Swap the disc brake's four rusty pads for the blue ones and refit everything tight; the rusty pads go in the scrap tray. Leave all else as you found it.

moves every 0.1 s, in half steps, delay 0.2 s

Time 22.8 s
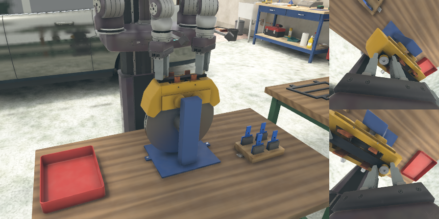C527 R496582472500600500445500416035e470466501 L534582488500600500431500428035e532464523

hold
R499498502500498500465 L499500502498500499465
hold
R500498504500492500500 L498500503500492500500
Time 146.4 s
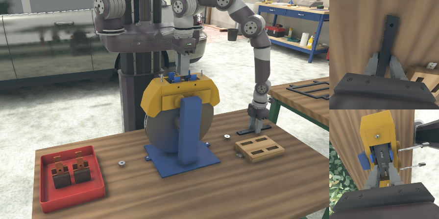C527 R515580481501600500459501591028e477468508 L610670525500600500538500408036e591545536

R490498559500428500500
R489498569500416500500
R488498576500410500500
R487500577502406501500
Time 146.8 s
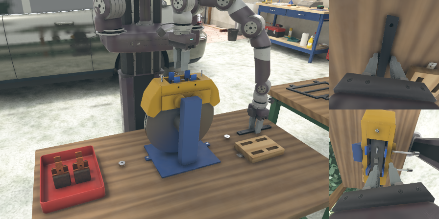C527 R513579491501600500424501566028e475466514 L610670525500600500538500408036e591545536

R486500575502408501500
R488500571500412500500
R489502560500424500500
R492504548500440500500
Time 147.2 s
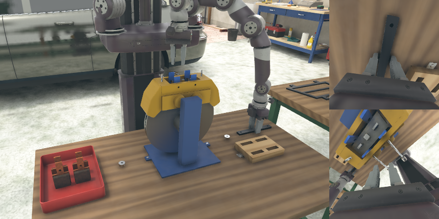C527 R511579508500600500400500495028e474463522 L610670525500600500538500408036e591545536

R494510531502460501500
R496518516502476501500
R497524505
R497524501501498498500
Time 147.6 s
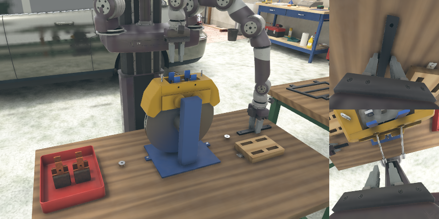C527 R510581515500600500407500463028e475464525 L610670525500600500538500408036e591545536

R497514501
hold
hold
hold
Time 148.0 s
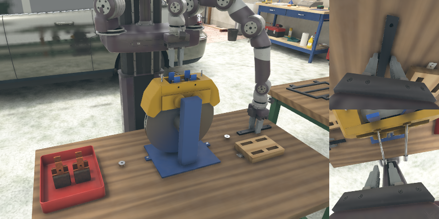C527 R510585515500600500408500462028e477466524 L610670525500600500538500408036e591545536

hold
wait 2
R495512502
R493526501
R493534501500498500500
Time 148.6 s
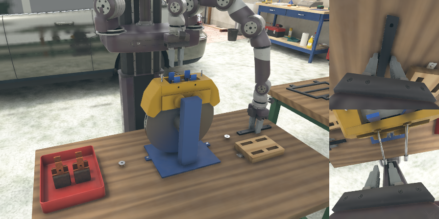C527 R510585515500600500407500462028e477466524 L610670525500600500538500408036e591545536

R496536500
R497532501
R496524503
R497512501
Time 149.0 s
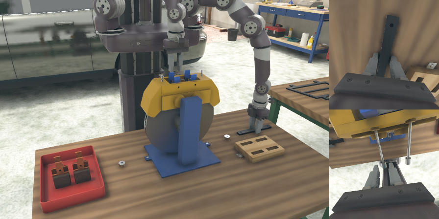C527 R509593515500600500408500461028e482471522 L610670525500600500538500408036e591545536

R497504501
hold
hold
R497498501500500500472
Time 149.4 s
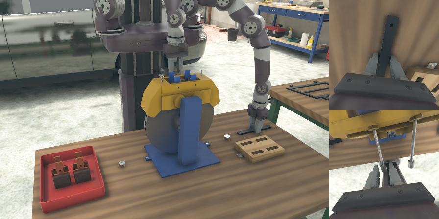C527 R509595515500600500408500461028e484473522 L610670525500600500538500408036e591545536

hold
hold
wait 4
R496492503505500503500
R496486503511500504500
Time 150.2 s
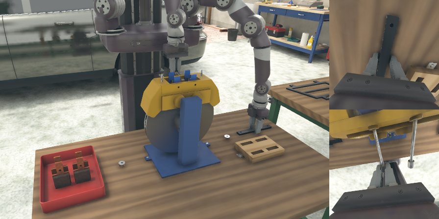C527 R509595515500600500408500461012e484472522 L610670525500600500538500408036e591545536

R496486503513500505500
R497486501513500505500
R500492496
R504496489
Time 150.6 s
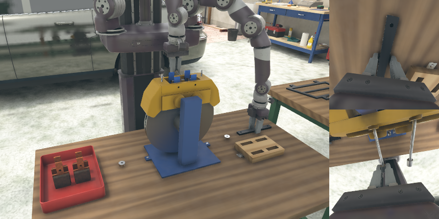C527 R509593515497600508408500461012e483472519 L610670525500600500538500408036e591545536

R504498484
R505498482
R506498481
R506498481
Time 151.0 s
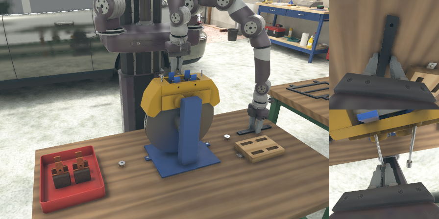C527 R511592512496599511408500461012e483472517 L610670525500600500538500408036e591545536

R504498481
R504498484
R502500488
hold
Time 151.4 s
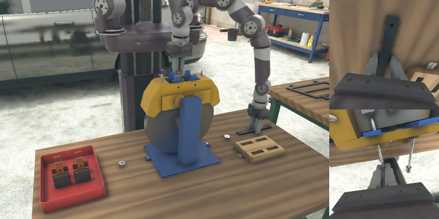C527 R512592509495599511408500461013e484473515 L610670525500600500538500408036e591545536

hold
R500498496
R500498496500502500510
R499498497
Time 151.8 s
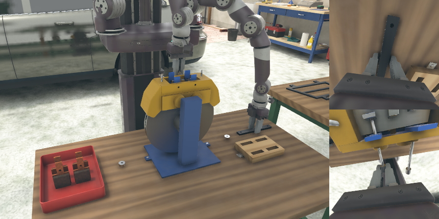C527 R512592508495599511408500461013e484473515 L610669525500600500538500408036e591545536

R494500503
hold
R496498507498500499500
R495498513493500496500
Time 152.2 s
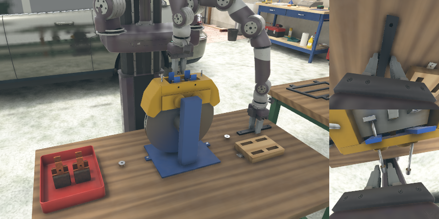C527 R512592508495599511408500462023e484473515 L610670525500600500538500408036e591545536

R491498520488500493500
R487500523485500494500
R488498521487500495500
R492498514
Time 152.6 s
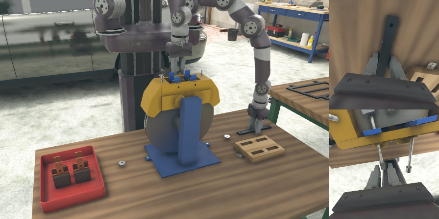C527 R511592511498600505408500462023e483471519 L610670525500600500538500408036e591545536

hold
R497500501500500500500
hold
hold
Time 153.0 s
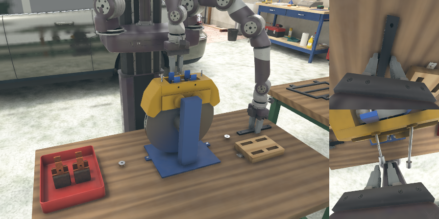C527 R510592513500600500408500461023e482471521 L610670525500600500538500408036e591545536

hold
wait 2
R496500503
hold
hold
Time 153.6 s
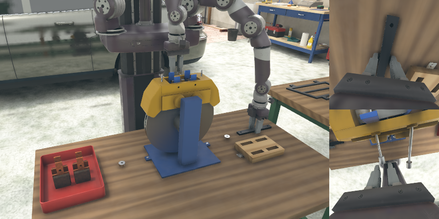C527 R510592513500600500408500461023e482471521 L610670525500600500538500408036e591545536

R497498501
hold
R497498501500500500478
hold
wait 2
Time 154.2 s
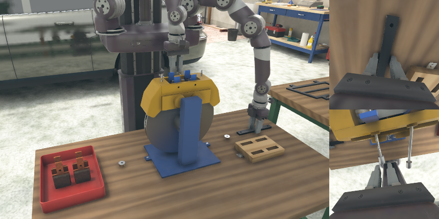C527 R510592513500600500408500461000e482471521 L610670525500600500538500408036e591545536

R497498496
R501498489
R505498482
R508500477
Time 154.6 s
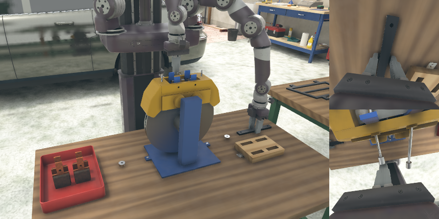C527 R510592512500600500408500462000e482471521 L610670525500600500538500408036e591545536

R512498470
R517498461
R518498460
R518498460
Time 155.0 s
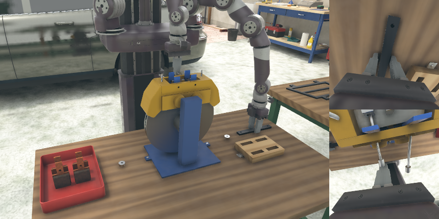C527 R512592508499600501408499461000e483472518 L610669526500600499538500408036e591545536

R515498465
R513498473
R511498481
R509498484
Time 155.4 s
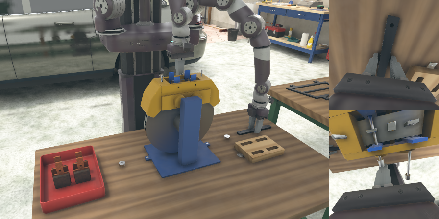C527 R514592503499600501408499461000e484473515 L610669525500600500538500408036e591545536

hold
hold
hold
R507498488
R507498483
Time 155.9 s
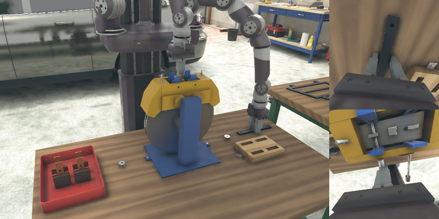C527 R514592502499600501408499462000e484473514 L610669525500600500538500408036e591545536

R507496483
hold
R506498490
hold
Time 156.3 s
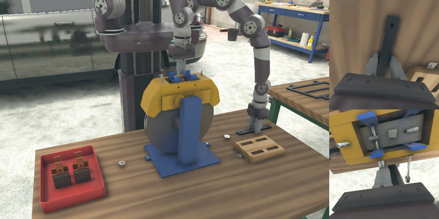C527 R514592501499600501408499461000e484474514 L610669525500600500538500408036e591545536

R505498491497500496528
R501498498
R494496506
R492484509
R494468506
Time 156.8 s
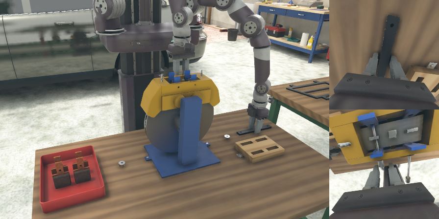C527 R514592501500600500408500462028e484473514 L610670525500600500538500408036e591545536

R495456504
R496452503
R495456502
R492464502
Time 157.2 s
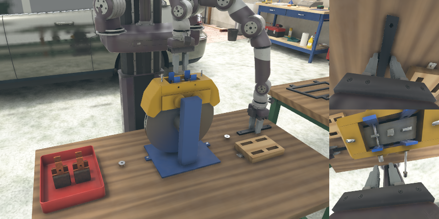C527 R514583502501600500408501461028e479468517 L610670525500600500538500408036e591545536

R477478508
R460488514
R438496520
R422498525
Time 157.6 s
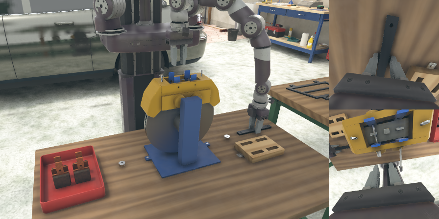C527 R510579503501600500408501461028e473463519 L610670525500600500538500408036e591545536

R426500523
R441504520
R464512512
R483520506
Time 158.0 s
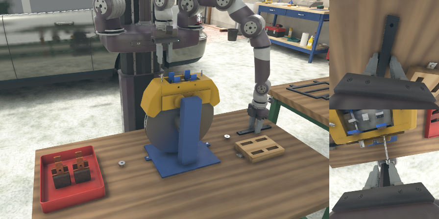C527 R495579508501600500408501462028e464460523 L610669525500600500538500408036e591546536

R492524502
R497522501
R497514501
hold
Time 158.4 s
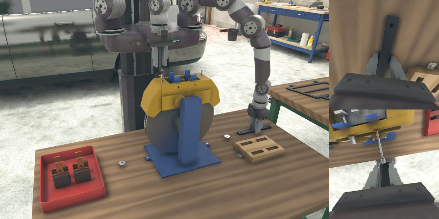C527 R494584509500600500408500462028e467462521 L610670525500600500538500408036e591546536

hold
hold
hold
hold
hold
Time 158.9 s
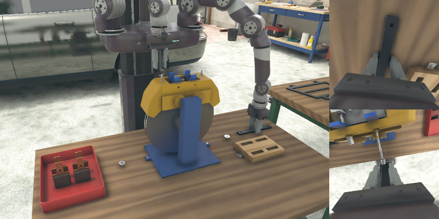C527 R493584509500600500408500461028e467463521 L610670525500600500538500408036e591546536

R500512500
R500526500
R500534500
R500536500
R497532501
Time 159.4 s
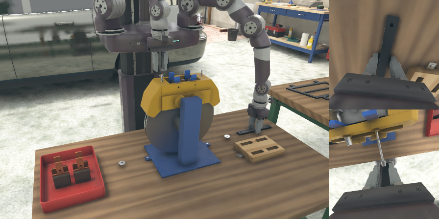C527 R494589509500600500408500462028e472466519 L610670525500600500538500408036e591545536

R496526503
R496514503
hold
hold
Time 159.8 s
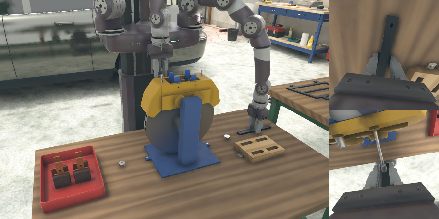C527 R494595509500600500408500461028e476470517 L610670525500600500538500408036e591545536

hold
R497498501500500500472
hold
hold
hold
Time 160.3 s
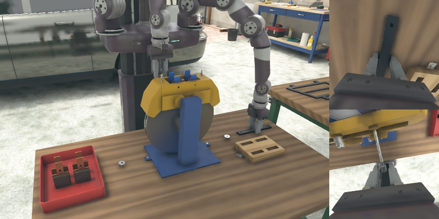C527 R494595509500600500408500461013e476470517 L610670525500600500538500408036e591545536

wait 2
R496496500503500502500
R497490501509500505500
R499486502513500505500
R498486503513500505500
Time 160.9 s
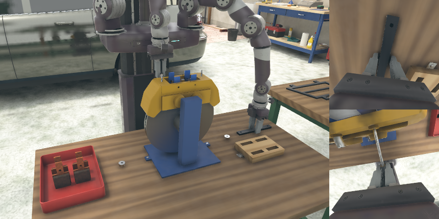C527 R494594509499600502408500461012e475470516 L610670525500600500538500408036e591545536

R498490499510500503500
R502494492
R503498486502500501500
R505498482
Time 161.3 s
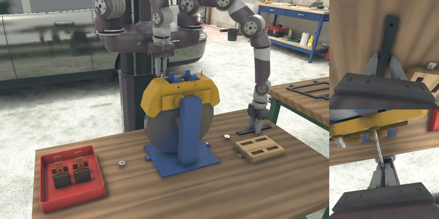C527 R494592508496599510408500462012e475470514 L610670525500600500538500408036e591545536

R505498480
R504498481
R505498482
R505498482
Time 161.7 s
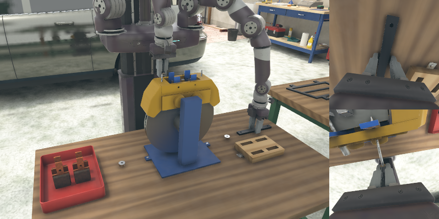C527 R496592504495599511408500461012e475470512 L610670525500600500538500408036e591545536

R505500482
hold
hold
hold
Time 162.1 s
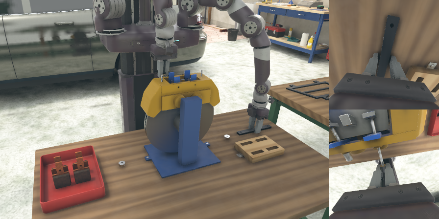C527 R496592502495599511408500461012e476471510 L610669525500600500538500408036e591545536

R499498497498502499510
R498498499
hold
R495500504498500499500
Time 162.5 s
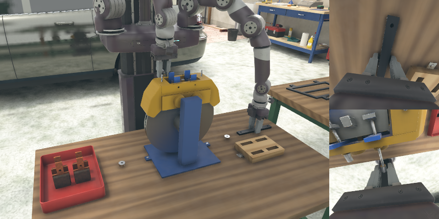C527 R497592502495599511408500462022e476471511 L610670525500600500538500408036e591545536

R494498515493500496500
R490498522488500493500
R489498524485500494500
R490500522487500495500
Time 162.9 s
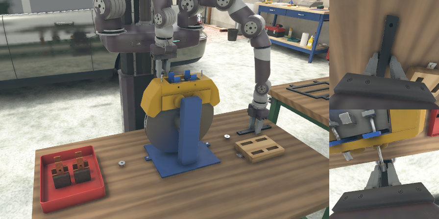C527 R496592504498600506408500462022e475470514 L610670525500600500538500408036e591545536

R492500514
hold
R497498501
hold
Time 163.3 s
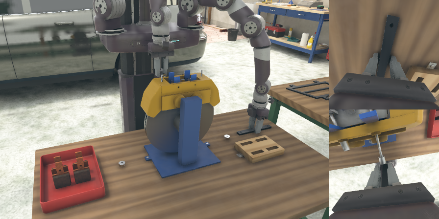C527 R495592507500600500408500462022e474468517 L610670525500600500538500408036e591546536

R499498502500500500478
hold
hold
hold
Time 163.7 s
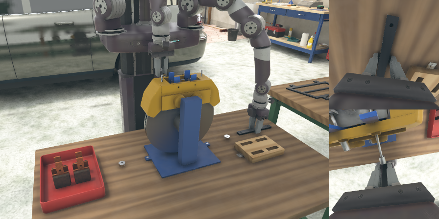C527 R495592507500600500408500462000e474468517 L610670525500600500538500408036e591545536

hold
R499500493
R502500485
R505498478
R511498472
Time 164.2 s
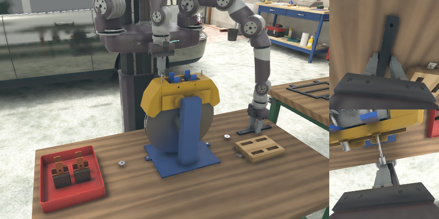C527 R495592506500600500408500462000e474469516 L610670525500600500538500408036e591545536

R517498461
R518498455
R520498456
R518498460
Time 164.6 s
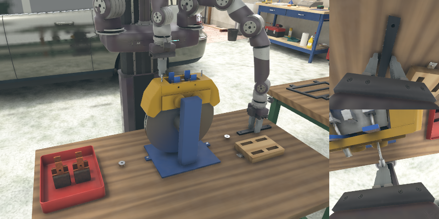C527 R496592502499600501408499462000e475470513 L610669526500600499538500408036e591545536

R514498467
R512498475
R508498482
hold
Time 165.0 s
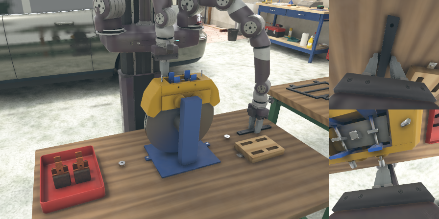C527 R499592496499600501408500462000e476471510 L610669525500600500538500408036e591546536

R507498488
hold
hold
R507498483
R509498480
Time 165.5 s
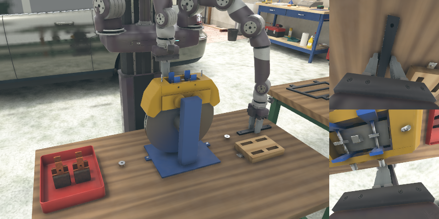C527 R499592496499600501408500462000e476471510 L610669525500600500538500408036e591545536

R508498482
hold
hold
hold
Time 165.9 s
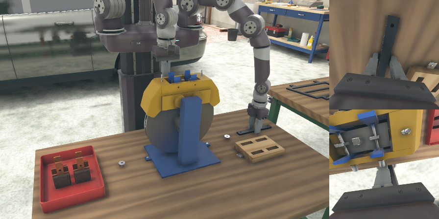C527 R499592495499600501408499462000e476471509 L610669525500600500538500408036e591546536

R500498496497500496540 L499500497500500500464
R495496504
R494480506
R497464505 L497496501
R497450505 L499480502
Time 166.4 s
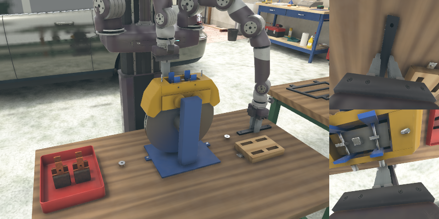C527 R499592495500600501408500462000e474469511 L610669525500600500538500408023e591545536

R495444504500502500500 L499456502
R492448498500504500500 L496430500
R485460489500506500500 L490412497
R469472473500510500500 L482398492
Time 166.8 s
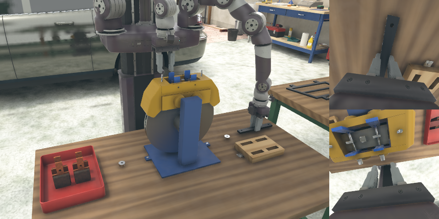C527 R499581495501600500407501463040e468463516 L610664525500600499538499408023e592537535

R451482457499514502500 L470392488
R435490441499518502500 L463390484
R422498431500522500500 L460390482
R417506426500524500500 L460392482
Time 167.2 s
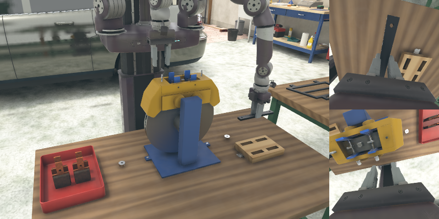C527 R492576488500600500404500470040e461460514 L606642523501600499538499408023e588515533

R419516427499524502500 L460390482
R427534434498524503500 L461390483
R434554442498526503500 L460390485
R445572451497528501500 L459392484
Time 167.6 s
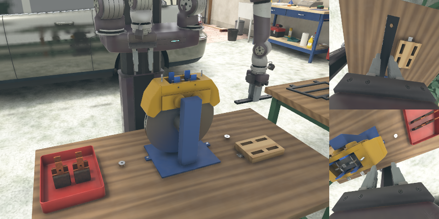C527 R476578473501600501401501487040e456463504 L598619519501600499538499408023e579493533

R453588460497528501500 L460392482
R465598469497526501500 L456394480
R474606476497524501500 L450396479
R479608484497524501500 L439404473
